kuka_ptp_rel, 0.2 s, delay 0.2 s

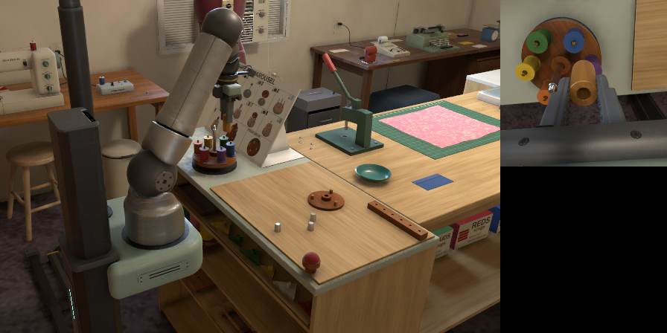R joints -9 33 45 94 -25 64 61, 436 353 189, 0 0 -100, 0 -100 0, 25. Torso joints 565. Base. Camera -342 -1039 786, 48 76 -44, 85 -52 3

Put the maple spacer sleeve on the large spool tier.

PTP_REL {A1 -1.78, A2 0.47, A3 -0.17, A4 -1.06, A5 -0.15, A6 0.60, A7 1.29}
GRIP(1.4)
